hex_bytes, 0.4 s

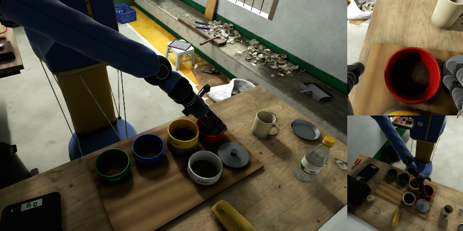R 164 657 678, 50 80 34, 56 0 -83, 143, tips 0 -83 177, 15 82 178, -15 82 178. Base. Camera 756, 3 69 72, 100 -4 0

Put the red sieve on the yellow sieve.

7FE86B7C76B46A8A28103800800800800800800800800800800800800
